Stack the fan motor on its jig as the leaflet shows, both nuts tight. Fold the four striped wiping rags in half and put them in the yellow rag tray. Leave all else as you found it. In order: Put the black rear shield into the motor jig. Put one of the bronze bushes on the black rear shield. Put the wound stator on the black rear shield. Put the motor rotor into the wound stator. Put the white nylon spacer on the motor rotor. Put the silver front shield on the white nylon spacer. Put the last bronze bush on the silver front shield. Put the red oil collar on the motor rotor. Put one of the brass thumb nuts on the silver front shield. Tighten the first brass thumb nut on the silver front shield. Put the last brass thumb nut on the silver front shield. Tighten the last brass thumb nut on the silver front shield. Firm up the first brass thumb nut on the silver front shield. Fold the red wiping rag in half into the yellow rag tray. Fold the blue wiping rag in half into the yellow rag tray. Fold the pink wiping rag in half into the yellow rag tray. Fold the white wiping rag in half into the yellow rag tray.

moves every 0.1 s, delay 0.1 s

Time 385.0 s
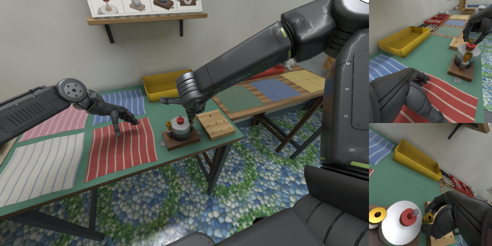C546 R508591346501600499514501599024t512520604i520557605m505558605r491534554l481533548e567508310 L448597338539582459465472410081t513510603i518411604m503410605r489410602l476412586e393555266 E480545

R501499500501443501500l501500501e569567500
R502499500501442501500l501500501
R502499500501442502500
R502498500501446502500
R501498500501453502500l500500501
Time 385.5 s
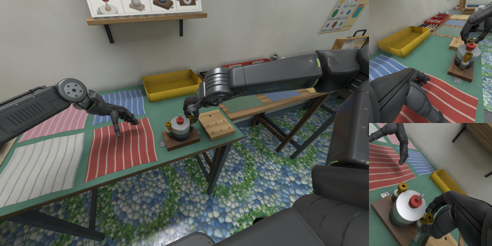C546 R507591346502600499447502585024t512520604i519557605m505558605r491534555l482533549e592529310 L448596338539583459465472410081t513510603i518411604m503410605r489410602l476412586e392555266 E480545

R499498499501464502500
hold
Ri502501500
hold
hold
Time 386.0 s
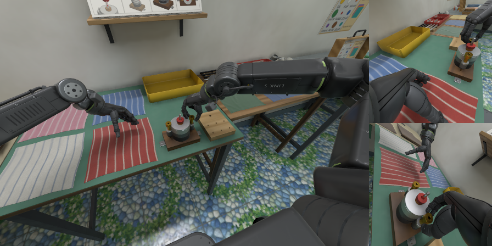C546 R508590346500600500415500553024t512520604i520557605m505558605r491534555l482533550e597534308 L448596338539583459465472410081t513510603i518411604m503410605r489410602l476412586e393555266 E480545

hold
hold
Rt500504500i500495500m500495500
hold
Rm500495500
Rt500504500i500495500m500495500
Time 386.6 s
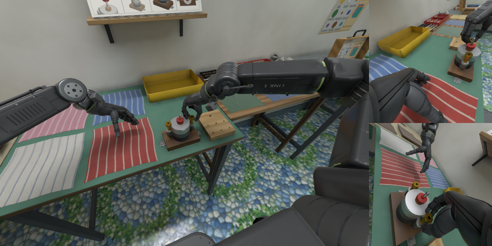C546 R508590346500600500415500552019t512523604i520554605m505554605r491534555l482533550e597535308 L448597338539582459465472410081t513510603i518411604m503410605r489410602l476412586e392555266 E480545

Rt500499500i499499500m500499500
Rt501506499i499497499m500497499l500500499
Rt501513496i498494498m499494497r500500497l500500498
Rt502518494i499492497m499492496l501500498
R500499499500503500500l501500498
R500499499500510500500t502517495i499491497m500491497r500500498l501500498
R500499499500519500500r500500498
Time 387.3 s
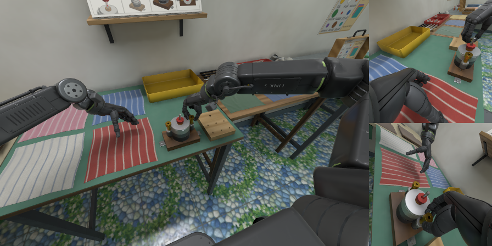C546 R508591346500600500415500552014t513525604i520552605m505552605r491534553l482533548e597535308 L448596338539583459465472410081t513510603i518411604m503410605r489410602l476412586e392555266 E480545

R500499499500528500500r500500498l500500498
R500499499500534500500r500500498l500500498
R500499499500537500500e483488508
R500499499501538500500m500491496r500500498l500501498
R500499499501539500500
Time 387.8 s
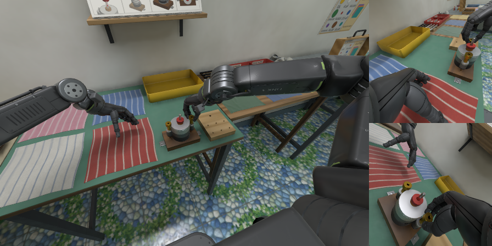C546 R508591346500600499438501578014t512525604i520552605m505552606r492534550l482533545e595532309 L448597338539582459465472410081t513510603i518411604m503410605r489410602l476412586e392555266 E480545

R500499499501539500500
R500499499500539500500r500501499l500501499e469485513
R500499499500539500500e464480512
R500499499500539500500e459471508
R500499499501539499500e454466505
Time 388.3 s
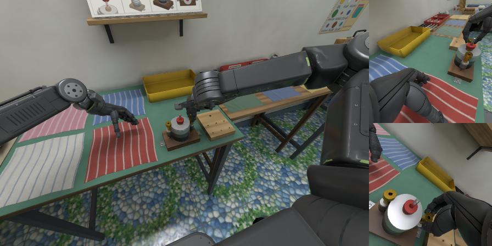C546 R508591346500600499485501599014t512525604i520552605m506552605r492535548l482535543e585527313 L448597338539582459465472410081t513510603i518411604m503410605r489410602l476412586e393555266 E480545

R500499499500539499500r500501499e450464501
R500499499500539499500e448464498
R500499499500540499500e447466495
R501499499501540499500e447469493
R501499499501540499500e447472490
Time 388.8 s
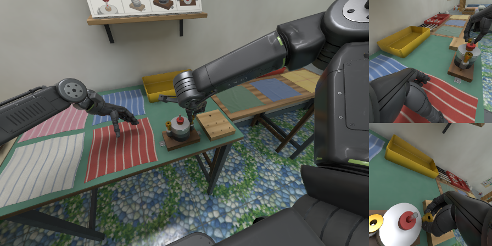C546 R508591346500600499536501593014t512525604i520552605m506552605r492536547l482535543e567513314 L448597338539582459465472410081t513510603i518411604m503410605r489410602l476412586e393555266 E480545

R501499499501537500500e451477489
R501499499500532500500e457482489
R501499499500524500500
hold
hold
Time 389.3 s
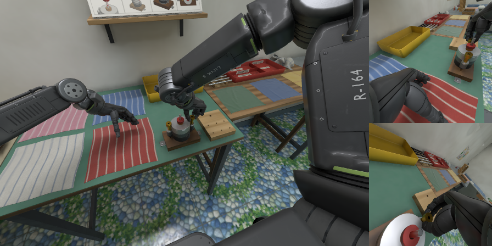C546 R508591346500600499572501569014t512525604i520552605m506552605r492536547l482535543e550504310 L448597338539582459465472410081t513510603i518411604m503410605r489410602l476412586e393555266 E480545

hold
hold
hold
hold
hold
hold
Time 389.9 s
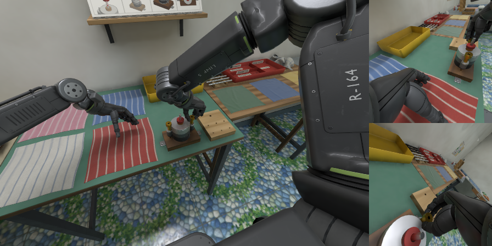C546 R508591346500600499578500563014t512525604i520552605m506552605r492536547l482535543e548504309 L448597338539582459465472410081t513510603i518411604m503410605r489410602l476412586e393555266 E480545

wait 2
Rt502513496i499494498m499494497
Rt501505499i500498499m500498499
Rt500499500i500501500m500501500
Rt500499500i500501500
Rt500498500i500502500m500502500
Rt500498500i500503500m500502500
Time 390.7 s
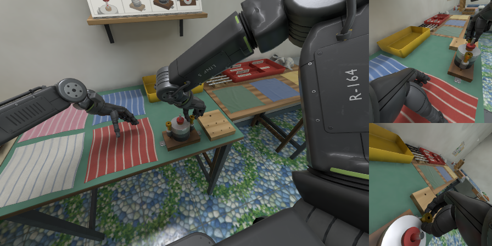C546 R508590346500600499578500563018t512523605i521553605m506553605r492536547l482535543e548504309 L448597338539582459465472410081t513510603i518411604m503410605r489410602l476412586e393555266 E480545

Rt500497500i500503500m500503500
hold
Rt500499500i499502500m500503500r500500502l500500501
Rr500499503l501498503
R500499499500499500500t500501500r500498504l500498505e497499499
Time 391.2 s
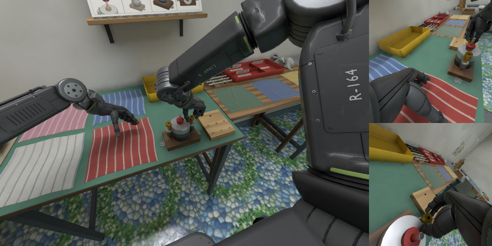C546 R508590346500600499578500563024t512520605i520557605m506557605r492536548l482535544e548504309 L448597338539582459465472410081t513510603i518411604m503410605r489410602l476412586e393555266 E480545

R500499500500490500500r500499505l500499502e502497498
R500499500500479500500l500500501
R501499499500465500500r500500503l500500501
R501499499500454500500l500500502e540503499
R500500498500447501500r500500502e559519506
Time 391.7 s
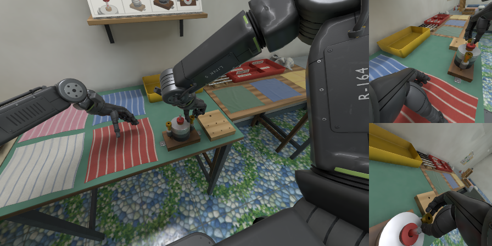C546 R508591347500600499561500579024t512521605i520557605m506558605r492534554l482533547e551503308 L448597338539582459465472410081t513510603i518411604m503410605r489410602l476412586e393555266 E480545

R499500498500443501500e573537512
R500500499500442501500l501500501e580553513
R501499499501442501500l501499501e581563508
R501499500501443501500l500500501e573569503
R502499500501443501500l500500501
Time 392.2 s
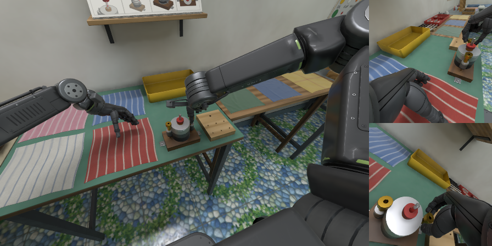C546 R507591346501600498490502599024t512521605i520557605m506558605r492534555l482533549e576515311 L448597338539583459465472410081t513510603i518411604m503410605r489410602l476412586e392555266 E480545

R502499500501443501500
R502498500501444502500e537537489
R501498500501449502500
R500498499501457503500
R498498498501471502500
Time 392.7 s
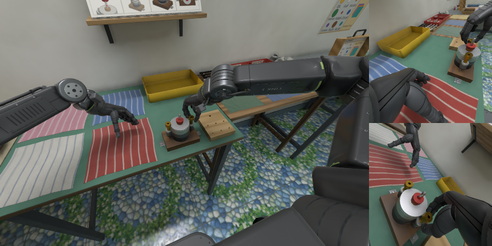C546 R508591346501600499426502567024t512521605i518558605m506558605r492534556l482533550e595533309 L448597338539583459465472410081t513510603i518411604m503410605r489410602l476412586e392555265 E480545

hold
hold
hold
hold
hold
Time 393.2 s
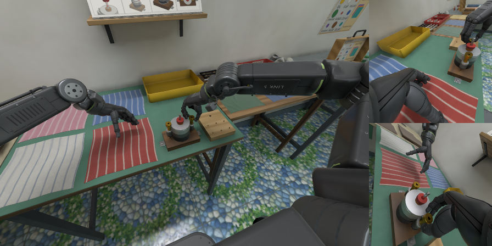C546 R508591346500600500415500552024t512521605i520557605m506558605r492534556l482533550e597536308 L448597338539582459465472410081t513510603i518411604m503410605r489410602l476412586e392555266 E480545

Rt500503500i500498500m500497500
R500500499t500505500i500496500m500494500
Rt500505500i500496500
Rt500500499i500496500m500494500
Rt500499499i500496500m500499499
Rt500504499i500499500m499497499
Rt501512498i499497499m499495498r500500499l500500499
Rt502519495i499495498m499492497r500500497l500500498
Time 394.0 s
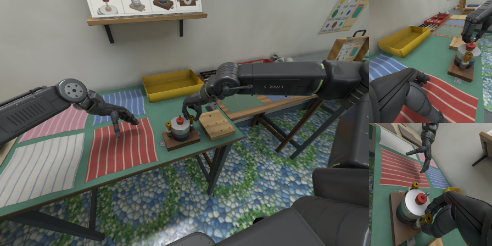C546 R508591346500600500415500552018t512523604i520553605m505553606r492534556l482533550e597536308 L448597338539582459465472410081t513510603i518411604m503410605r489410602l476412586e393555266 E480545

R500499499500501500500i499494498l501500498
R500499499500507500500i499493498m500491496l501500498
R500499499500514500500t501516495r500500498l501500498
R500499499500524500500r500500498
R500499499500531500500t501517495r500500498l500500498
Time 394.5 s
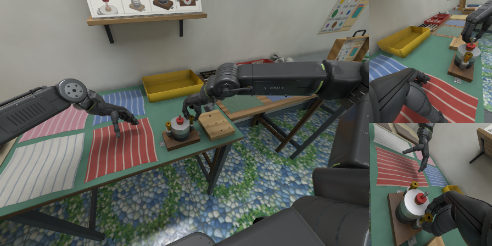C546 R508591346500600500418500557015t513525604i520553605m505553605r492534552l483533547e597536308 L448597338539582459465472410081t513510603i518411604m503410605r489410602l476412586e392555266 E480545

R500499499500536500500t502518494i499492497r500500498l500500498e485489507
R500499500501538500500m499490496r500500498
R500499500501539500500r500500498l500500498
R500499500501539500500r500500498
R500499500500539500500
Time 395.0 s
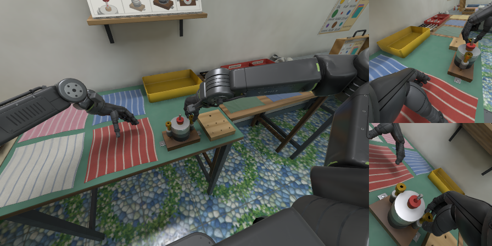C546 R508591346500600499455501589014t512525604i521552605m504552605r492534549l482533544e593532311 L448597338539583459465472410081t513510603i518411604m503410605r489410602l476412586e393555266 E480545

R500499499500539500500e466479512
R500499499500539500500r499501499l500501499e461471509
R500499499501539499500e456464506
R500499499501539499500e452462503
R501499499501539499500e450462499
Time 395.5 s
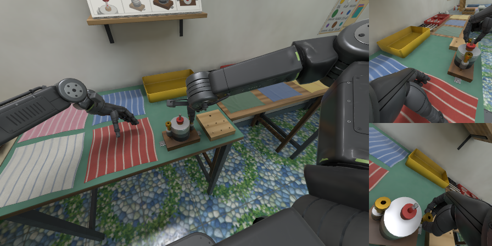C546 R508591346500600499505501600014t512525604i521552605m504552605r491535548l482534543e581524314 L448597338539582459465472410081t513510603i518411604m503410605r489410602l476412586e393555266 E480545

R501499500500539499500e448463496
R501499500500539499500m501492496r500501499l500501500e448466493
R501499500500540500500e447470491
R501499499501539500500e449474490
R501499499501535500500e454479490
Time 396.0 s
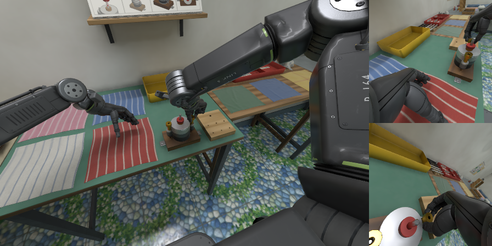C546 R508591346500600499555501584014t511525604i521552605m506552605r491535547l482535543e562510313 L448596338539582459465472410081t513510603i518411604m503410605r489410602l476412586e393555266 E480545

R501499499501529499500e462485491
R501499500500519499500
Rt505518494i497492498r500501500
R501499499500504500500
hold
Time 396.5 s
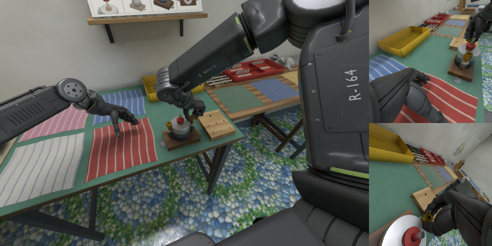C546 R508591346500600499578500563014t512525604i520552605m506552605r491536547l482535543e549505310 L448597338539582459465472410081t513510603i518411604m503410605r489410602l476412586e393555266 E480545

hold
hold
hold
hold
hold
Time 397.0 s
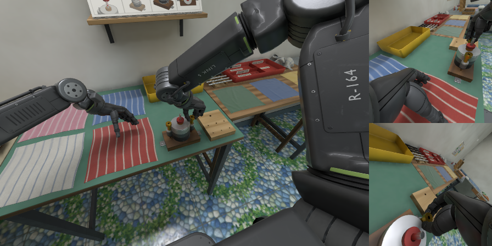C546 R508590346500600500578500563015t513525604i519553605m506552605r491536547l482535543e549504310 L448596338539582459465472410081t513510603i518411604m503410605r489410602l476412586e393555266 E480545

hold
hold
hold
hold
hold
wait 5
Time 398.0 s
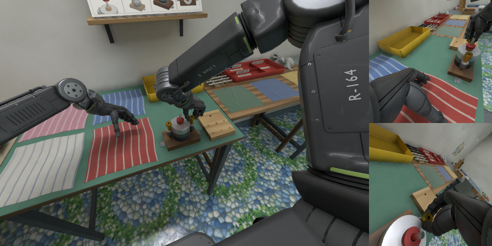C546 R508590346500600500578500563015t513525604i519553605m506552605r491536547l482535543e549504310 L448596338539582459465472410081t513510603i518411604m503410605r489410602l476412586e393555266 E480545

hold
hold
hold
hold
hold
hold
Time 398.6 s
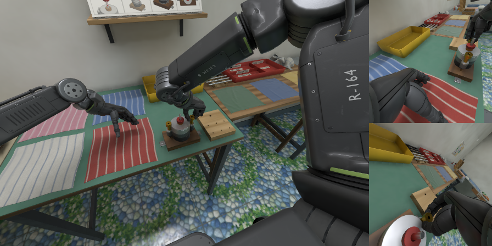C546 R508590346500600500578500563014t513525604i520552605m505552605r491536547l482535543e549504310 L448596338539582459465472410081t513510603i518411604m503410605r489410602l476412586e393555266 E480545

Rt502518494i499491497m499492497
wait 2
Rt502514496i499493498m500494498
R501499500t501505499i499498499m500498499e495497498
Rt500499500i500501500m500501500e493496496
Rt500499500i500502500m500501500
R501499500t500499500i500502500m500502500
Rt501498500i500503500m500503500
Rt501497500i500503500m500504500
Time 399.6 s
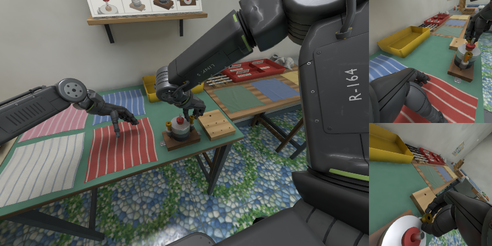C546 R508590347500600500578500563019t512523605i520554605m505554606r491536547l482535543e547503308 L448596338539582459465472410081t513510603i518411604m503410605r489410602l476412586e393555266 E480545

Rm500503500
Rt500499500r500500501l500500501
Rr500498503l500498502
R500500499500498500500t500501500r500497504l500499502
R500500499500490500500r500499504l501498504
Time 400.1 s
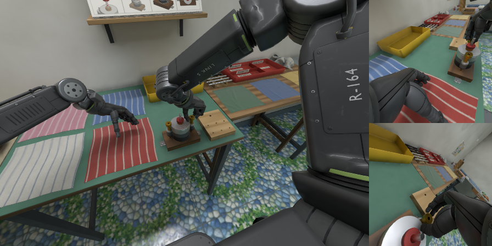C546 R508590347500600500578500563025t513520605i520557605m505557605r492535549l481534544e547503308 L448596338539582459465472410081t513510603i518411604m503410605r489410602l476412586e393555266 E480545

R500500499500479500500r500500503
R501499499500465500500r500500502
R501499499500454500500r500500502
R500500498500447501500l500500501e558517506
R500500498500443501500r500500502l500500501e573535512
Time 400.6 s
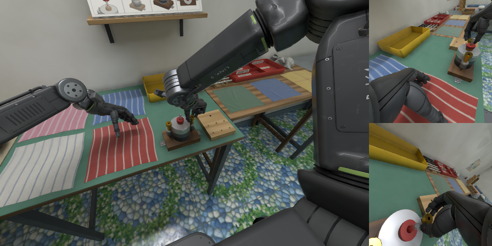C546 R508590347501600499550500587024t513521605i520557605m505557605r492534553l482533548e553502308 L448596338539582459465472410081t513510603i518411604m503410605r489410602l476412586e393555266 E480545

R500500498500442501500l500500501e582553515
R500499499501442501500l500500502e581563510
R501499499501443501500r500500501e574569504
R502499500501443501500e563563497
R503499500501443501500
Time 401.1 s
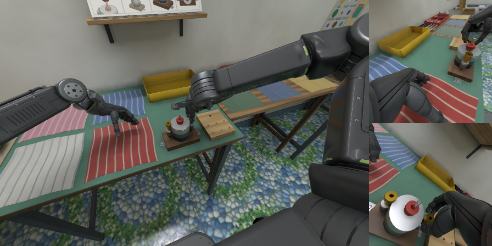C546 R507591346501600498475502597024t513521605i520557605m505557605r492534555l482533550e581519311 L448597338539583459465472410081t513510603i518411604m503410605r489410602l476412586e392555266 E480545

R503499500501444502500
R501499500501449502500
R499498499501457502500
R498498498501471502500
hold
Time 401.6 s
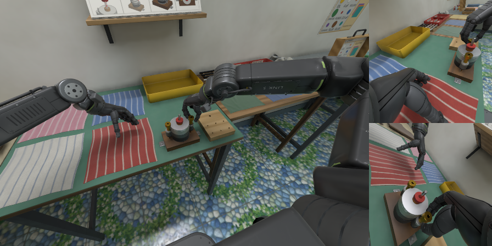C546 R508591346501600500420501560023t513521605i519557605m505557605r492534555l482533550e595533308 L448597338539583459465472410081t513510603i518411604m503410605r489410602l476412586e392555265 E480545

Ri501501500
hold
hold
hold
Rt500504500i500498500m500497500
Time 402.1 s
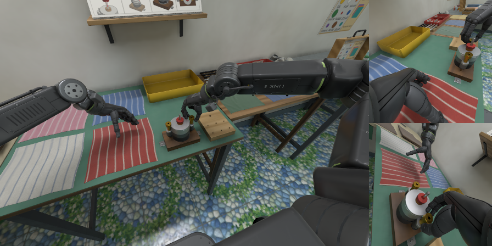C546 R508591346499600500415500552024t513521605i520558605m505557605r492534555l482533550e597535308 L448597338539582459465472410081t513510603i518411604m503410605r489410602l476412586e392555266 E480545

Rt500506500i500496500m500494500
Ri500496500
Rt500501500i500495500m500494500
Ri500495500m500499499
Rt500500499i500495500
Rt500507498i499499499m500496498
Rt501514496i499497498m500493497r500500498l501500498
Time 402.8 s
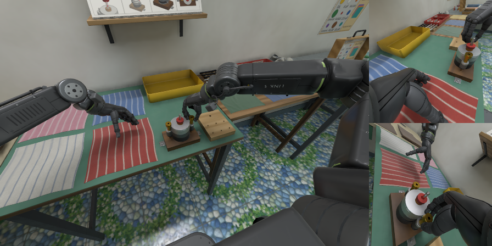C546 R508591346500600500415500552017t513523605i521552606m505553605r492534555l482533550e597535308 L448597338539582459465472410081t513510603i518411604m503410605r489410602l476412586e393555266 E480545

R500499499500501500500t501517495i498496498m500492497
R500499499500507500500t501515496r500500497
R500499499500514500500l501500498
R499499499500524499500i499494498r500500498
R499499499500531499500r500500498l500500498e490487504
R499499499500536500500
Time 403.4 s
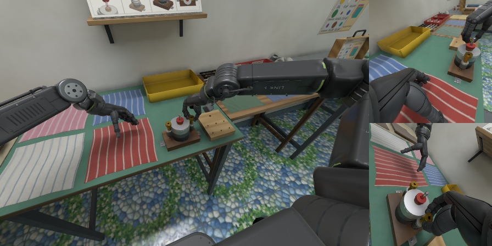C546 R508591346500600499421500562015t513525604i520553605m506553605r492534552l483533547e596534308 L448597338539583459465472410081t513510603i518411604m503410605r489410602l476412586e392555266 E480545

R500499499501538500500t502516495m499491497r500500498l500500498
R500499500501539500500t502518494i499493498r500500498
R500499500501539500500t502519494i499492498m499489496r500500498l500501498
R500499500501539500500r500501498
R500499500500539500500m500490496e467482512
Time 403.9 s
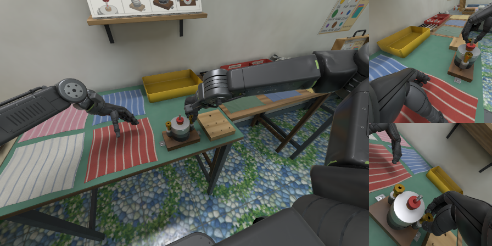C546 R508591346500600499460501592014t513525605i520552605m505552606r492534549l482533545e590529311 L448597338539583459465472410081t513510603i518411604m503410605r489410602l476412586e393555266 E480545

R500499500500539500500t502517495i499494498m500492497l500501499e462476510
R500499499500539500500t501514496i499495499m500493498r500501499e457469506
R500499499500539499500t502516495i499495498m499492497e453465503
R500499499500539499500t502518494i499494498l500501499e449463499
R501499500500539499500t502520493i498493497m499490495r499501499e447464496
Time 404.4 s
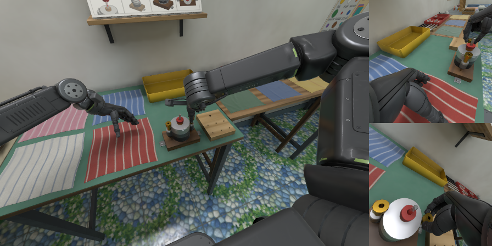C546 R508591346499600499511501599015t512525605i520552605m505552606r492535548l482534543e577520314 L448597338539583459465472410081t513510603i518411604m503410605r489410602l476412586e393555266 E480545

R501499500501539499500e447467493
R501499500501539499500e447471491
R501499499501539499500t502517494i499494498m501492497e448475490
R501499499500535500500t502515496i500495499m501493498e454480489
R501499499500529500500t502517494i499494498m500492497e462485490
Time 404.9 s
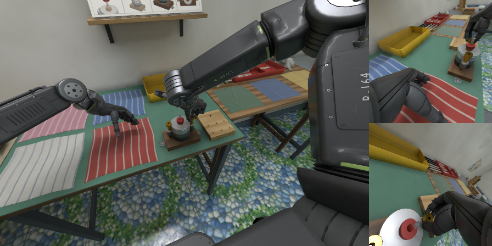C546 R508591347500600499559501581014t512525605i519552605m504552605r491536547l482535543e557508312 L448597338539582459465472410081t513510603i518411604m503410605r489410602l476412586e393555266 E480545

R501499500500519500500t502515495i499495498m500493497
hold
Rt501514496
Ri499495499
hold
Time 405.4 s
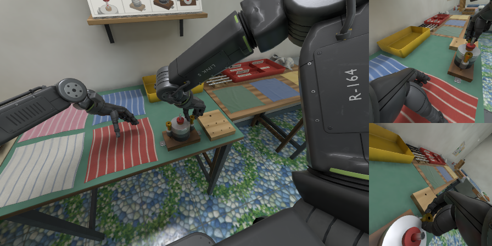C546 R508591347500600499578501563015t512525605i520552605m506552606r491536547l482535543e548504309 L448597338539582459465472410081t513510603i518411604m503410605r489410602l476412586e393555266 E480545

R501499499t502516495
Rt501512497i500496499m499494498
Rt500504499i500499499m500498499
Rt500499500i500501500m500501500
Rt500499500i500502500
Rt500498500i500502500m500502500
Rt500498500i500503500m500503500
Rt500497500i500503500m500504500
Ri500502500
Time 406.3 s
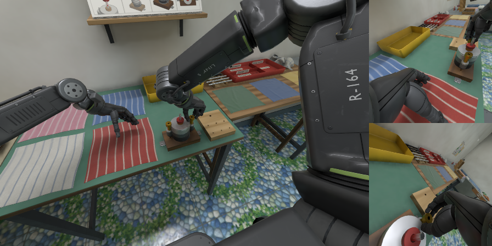C546 R508590347500600499578501563021t512521605i520555605m505555606r491536547l482535543e548504309 L448597338539582459465472410081t513510603i518411604m503410605r489410602l476412586e393555266 E480545

Rt500499499r500500501l500499501
Ri500501500r500498505l501498504
R501500499501499500500t500501500r500499504l500499503
R501500499501490500500m500500499r500498506l501499505
R500499499500479500500
R500499499500465500500r500499504l501499503
